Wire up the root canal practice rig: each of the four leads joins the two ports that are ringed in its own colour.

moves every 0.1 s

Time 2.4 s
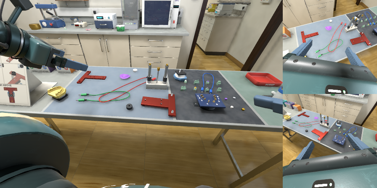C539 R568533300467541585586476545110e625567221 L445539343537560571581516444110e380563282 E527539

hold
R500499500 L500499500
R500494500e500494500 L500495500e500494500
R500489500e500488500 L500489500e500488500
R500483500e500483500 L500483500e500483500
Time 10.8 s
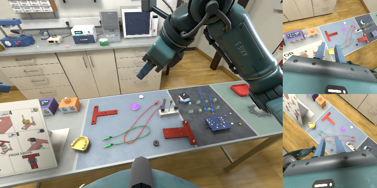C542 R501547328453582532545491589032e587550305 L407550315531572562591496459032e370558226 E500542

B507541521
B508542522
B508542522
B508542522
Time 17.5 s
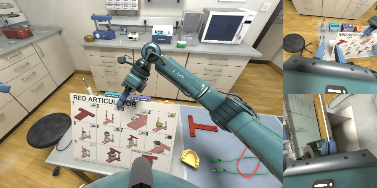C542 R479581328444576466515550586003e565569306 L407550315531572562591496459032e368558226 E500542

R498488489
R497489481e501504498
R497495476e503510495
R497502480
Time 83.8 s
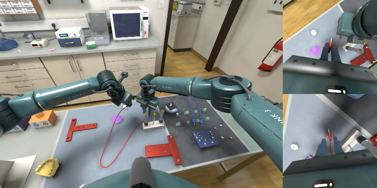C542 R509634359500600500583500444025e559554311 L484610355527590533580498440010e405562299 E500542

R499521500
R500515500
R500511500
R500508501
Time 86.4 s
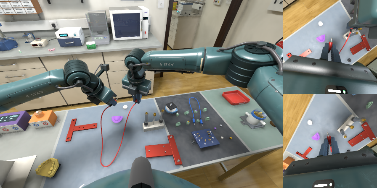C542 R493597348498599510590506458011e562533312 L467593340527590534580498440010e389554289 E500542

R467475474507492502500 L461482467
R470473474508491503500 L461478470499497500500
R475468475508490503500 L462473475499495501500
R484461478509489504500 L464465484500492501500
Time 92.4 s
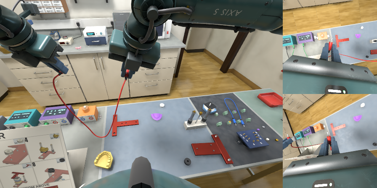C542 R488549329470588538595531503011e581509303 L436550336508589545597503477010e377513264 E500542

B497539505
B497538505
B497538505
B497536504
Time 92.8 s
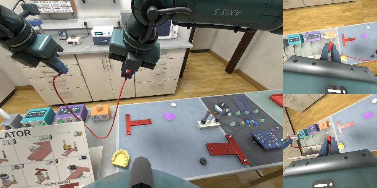C542 R488549329470588538595531503011e581509303 L436550336508589545597503477010e377513264 E500542

B497534504
B497532504
R501500500500500501500 B498529504
B498527504
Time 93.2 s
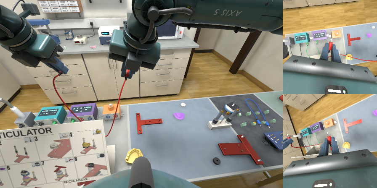C542 R488549329469587538595532503011e581509303 L436550336508589545597503477010e377513264 E500542

B498524503
B498521503
B499518502
B499514502
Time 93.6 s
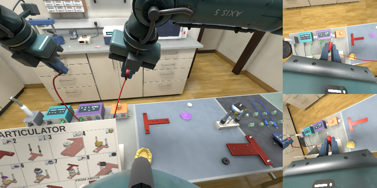C542 R488549329469587538595532503011e580509303 L436550336508589545597503477010e376513263 E500542

B499511501
B499507501
B500504500
hold
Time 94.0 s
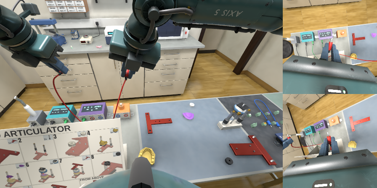C542 R488549329469587538595532503011e579509303 L436550336508589545597503477010e375513263 E500542

hold
hold
hold
hold
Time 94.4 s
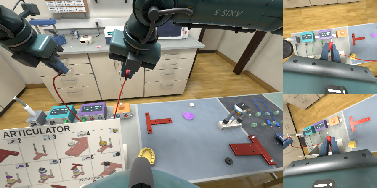C542 R488549329469587538595532503011e579509303 L436550336508589545597503477010e375513263 E500542

hold
hold
R500509500498499500500 L497509499499497501500
R500521501495497499500 L493520499497494503500
R501535502492496498500 L489534499495491505500
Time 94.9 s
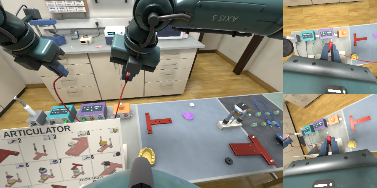C542 R488553330469589534595531504011e579511304 L435554335505590544598504481010e375513264 E500542

R500544503490495498500 L487543499494489506500
R500549502489494498500 L487549498494488506500e504505512
R499551501489494498500 L489550497494488505500e505505514
R498552501490495498500 L491552497494489504500e506507516
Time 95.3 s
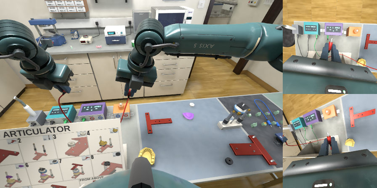C542 R488573331470594518595529507011e578523308 L430573335491593535599511497010e377516269 E500542

R496553501491496498500 L493552498495490504500
R495552500493496498500 L497552499496492503500e506518520
R494552499494497498500 L501551499497494502500
R493551499495498499500 L505550499498496501500
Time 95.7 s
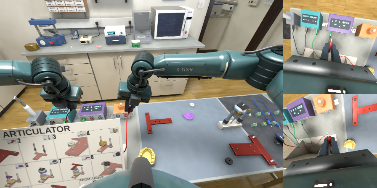C542 R486595331472596506596527509011e574535310 L428595334482595527598516508010e380522277 E500542

R492552498496498499500 L508551500e509523520
R492550499497498499500 L509550500499499500500e508528518
R491550498 L509550500499499500500e512527519
R492549498498499500500 L508549500e512523517
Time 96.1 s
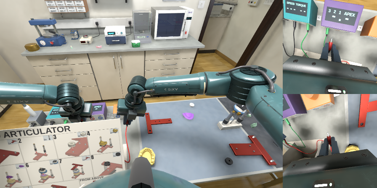C542 R483617330473596500596526510011e567548311 L432617334481595525598517511010e385533286 E500542

R494546499498499500500 L506545500e514521516
R496537500 L504536499500499500500
R498525499 L502525499
R500512500 L501512500
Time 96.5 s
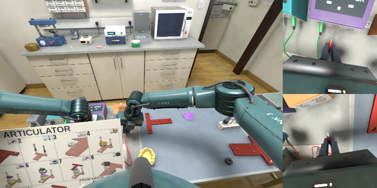C542 R481633330474596498596527510011e563557310 L434633334480595524598517512010e389540291 E500542

hold
hold
hold
hold
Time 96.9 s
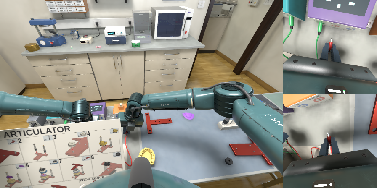C542 R481635330474596498596527510011e563558310 L434634334480595524598517512010e389541291 E500542

R499499509 L500500504
R498500518 L499500508
R497500525 L499501511
R497500526 L499501512
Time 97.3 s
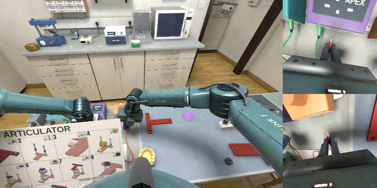C542 R480634337474596498596527510011e560558310 L433634337480595524598517512010e390541292 E500542

R498500526 L500500512
R498500523 L500500511
R498500518 L499500509
R498500513 L498500507
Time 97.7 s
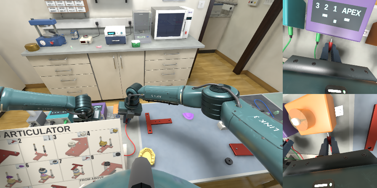C542 R479634347473596498596527510011e554560309 L433634342480595524598517512010e392541293 E500542

R499500509 L499500506
R499500508 L500500506
R500500508 L500500507
R500500507 L499499508
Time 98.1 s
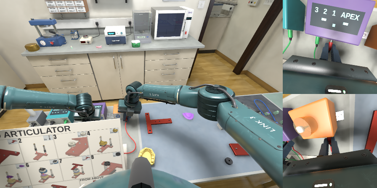C542 R479634350473596497596527510011e551560309 L433635344481595524598517511010e393542295 E500542

R500500506
hold
hold
R500500504
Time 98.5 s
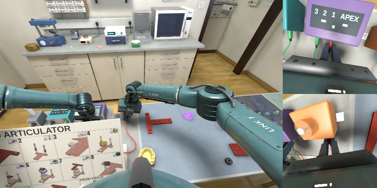C542 R479634350474596497596527510011e551560309 L433635345481595524598517511010e393542295 E500542

hold
R500500504 L499499504
R499500508 L499499508
R498500513 L498500513
R498500518 L498500517
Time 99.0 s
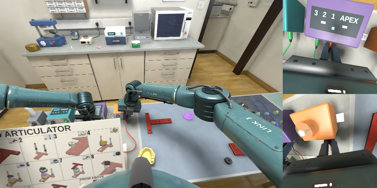C542 R478634352474596495596526510011e548561310 L433635347481595523598517511010e393542296 E500542

R497500521 L497500519
L498500517
L498500515
R499500509 L498500509
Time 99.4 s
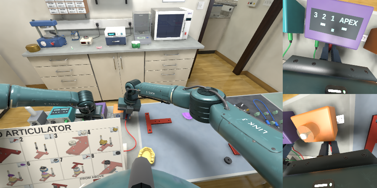C542 R478635353475597495596526510011e545561310 L432635348480596522598517512010e394543297 E500542

R499500503 L499500503e497496498
R500500500 L499500500e496496497
R500500498 L499500498e497497498
R500500497 L500500498
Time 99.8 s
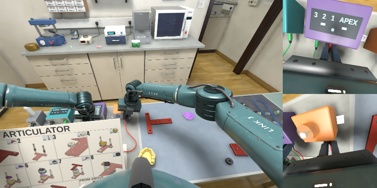C542 R479633351473596498596527510011e550560309 L433634346481595524598517511010e393540295 E500542

hold
hold
R500499498499500499521 L500500498500500500521
hold
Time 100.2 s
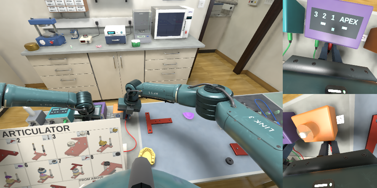C542 R479633351474597497596526510016e550560309 L433634346481595524598517512019e393540295 E500542

hold
R501500499
hold
hold
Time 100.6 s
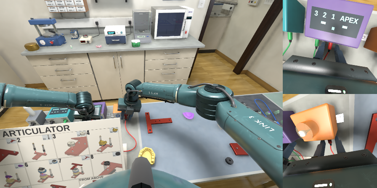C542 R479633351474597497596526510032e550560309 L433634345481595524598517512031e393540295 E500542

R500498500 L500498499
R501490498500499500500 L501490497500502500500
R504481496501498499500 L503480495500504501500
R514471494501494497500e518477505 L511469493499512502500
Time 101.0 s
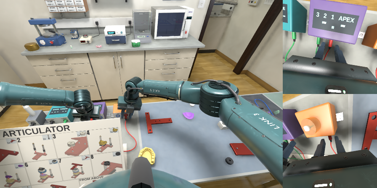C542 R480628350475597498596525512032e552557310 L434628344481595525598518507031e392538294 E500542

R523467494502490495500 L519464492498520503500
R530473496503487494500 L524470494497526504500
R532483498503486493500 L526480496497529505500
R533490500503485493500 L527486498498531505500
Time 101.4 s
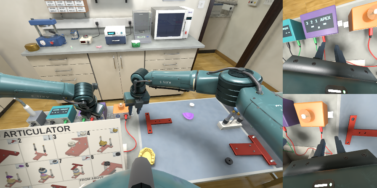C542 R492618348484599498594515531032e562548312 L444617342486595529592523469031e393531294 E500542

R533494502504484493500 L528489498499531505500
R534496503505484493500 L529490499500531504500
R534495506505483493500 L530490500500531504500e513489508
R535495509506482493500 L531487501501531505500
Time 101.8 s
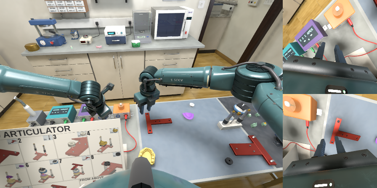C542 R507616350494600503584503554032e571544311 L456613341494594534567529432031e397528297 E500542

R535495512507481494500 L532484501501530505500
R535494514508479494500 L534482501502530504500
R536494517509478494500 L535479502502531504500
R537493521511476494500 L537475502503531504500
